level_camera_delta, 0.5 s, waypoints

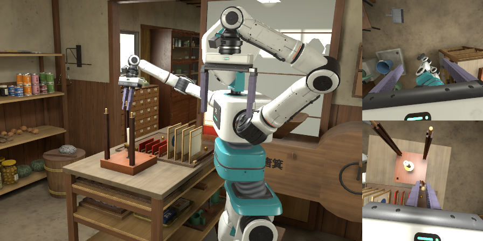R -287 318 1681, -13 97 -22, -87 0 49, 19. L 136 173 914, 0 100 0, -88 0 47, 128. Base. Camera 604, 1 22 98, 100 -3 0

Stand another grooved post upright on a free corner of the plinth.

R501512500500500499481 L500500500 B500500500
